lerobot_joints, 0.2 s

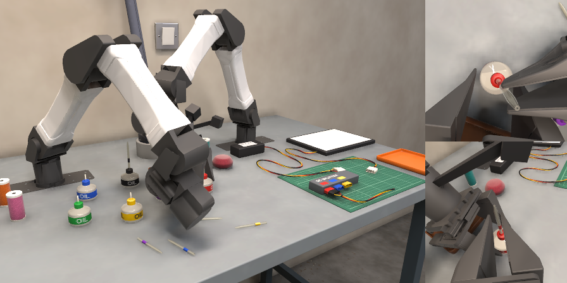R joints 22 44 91 81 23 50, 302 -17 89, -57 76 -32, 79 61 3, 14. L joints 70 24 107 46 117 -96, 294 -8 25, 44 10 -89, 25 -97 1, 52. Camera 957 -415 362, -80 52 -30, 54 84 1
{"right_j1.pos": 22.4, "right_j2.pos": 44.5, "right_j3.pos": 90.9, "right_j4.pos": 80.9, "right_j5.pos": 23.5, "right_j6.pos": 49.7, "right_grip.pos": 19, "left_j1.pos": 70.2, "left_j2.pos": 24.2, "left_j3.pos": 106.6, "left_j4.pos": 46.0, "left_j5.pos": 116.6, "left_j6.pos": -96.3, "left_grip.pos": 69}

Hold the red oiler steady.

{"right_j1.pos": 22.4, "right_j2.pos": 44.3, "right_j3.pos": 90.9, "right_j4.pos": 81.3, "right_j5.pos": 23.3, "right_j6.pos": 49.3, "right_grip.pos": 20, "left_j1.pos": 70.1, "left_j2.pos": 24.2, "left_j3.pos": 106.6, "left_j4.pos": 46.1, "left_j5.pos": 116.3, "left_j6.pos": -96.2, "left_grip.pos": 77}
